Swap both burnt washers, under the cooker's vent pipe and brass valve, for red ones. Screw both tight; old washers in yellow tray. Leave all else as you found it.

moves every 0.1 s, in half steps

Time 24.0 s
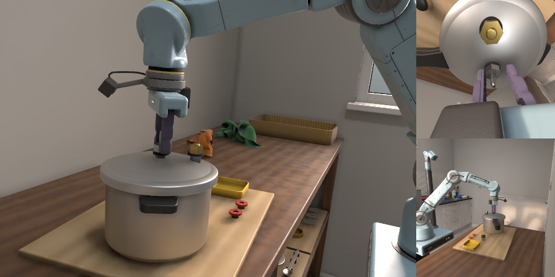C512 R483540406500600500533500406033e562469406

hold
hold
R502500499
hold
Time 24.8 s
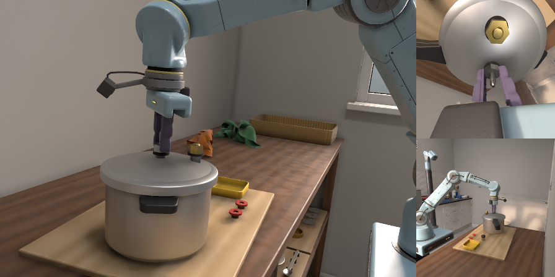C512 R482540405500600500549500413022e562469407

R495500496500412500500
R494500495502396499500
R495500493502392499500
R497500492502392499500
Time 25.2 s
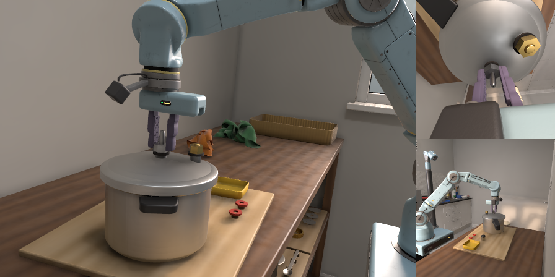C512 R481540404500600499596500473022e560469412

R497500492503390500500
R499500491503392500500
R501500492503392500500
R503502493503390500500
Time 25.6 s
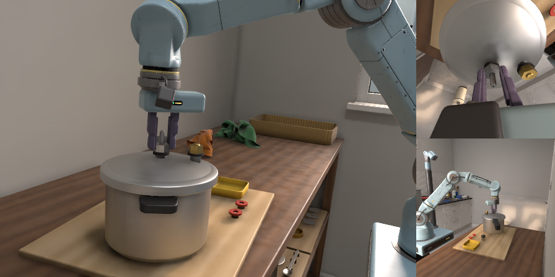C512 R481540401500600499585500553022e559469417

R504502495503392500500
R507502495503390500500
R508502497503390500500e500498527
R506502498503390500500e501500529
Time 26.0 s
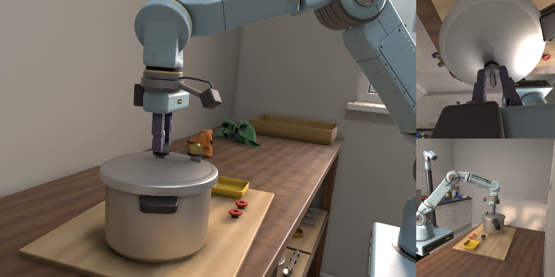C512 R483539400501600499518501598022e559469422

R507502500501392502500
R507502503501392502500
R507502503501392502500
R506502505501394502500
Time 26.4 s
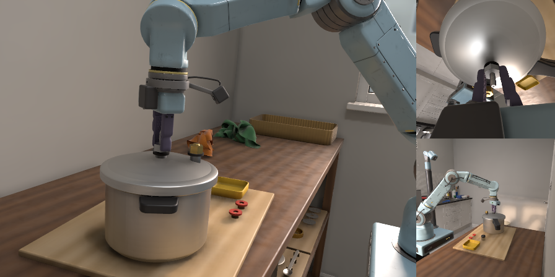C512 R485539401501600499440501580022e559469427

R505502507502396503500
R503502508502398503500
R501502509501396502500
R500502510501396502500
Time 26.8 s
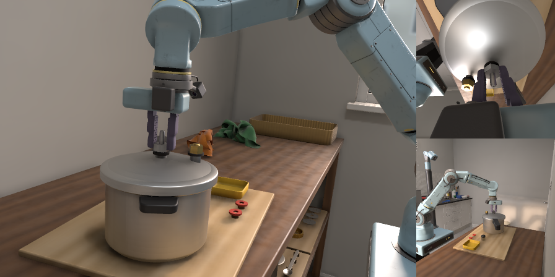C512 R486539402501600500401501514022e559469433

R499502508501396502500
R497502510501398502500
R496502508501400502500
R495502506501414502500
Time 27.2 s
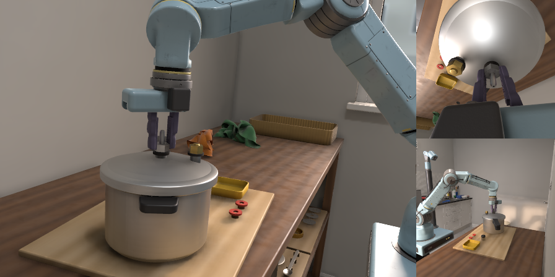C512 R486539404501600500418501442022e558471438

R496502505501434502500e492510520
R497502502500460500500
R498502501500486500500
hold
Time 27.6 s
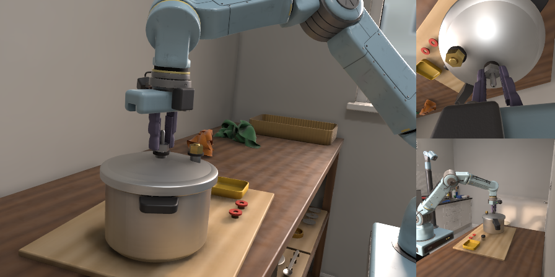C512 R486539405500600500435500424022e557472440

hold
R500502500500500500512
hold
hold
hold
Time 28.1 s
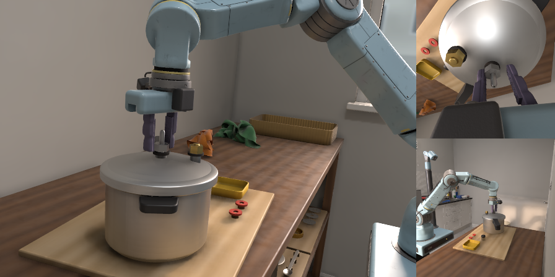C512 R486539405500600500435500424034e557472441

R502500499500510500500
R507500500500532500500
R512500499500556500500
R511500495500580500500
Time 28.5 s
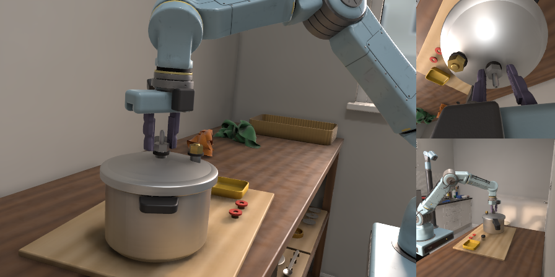C512 R487539405501600500419501441034e558471439

R508500490500596500500
R504500485498600501500
R501500484498604501500
R497500485500604500500
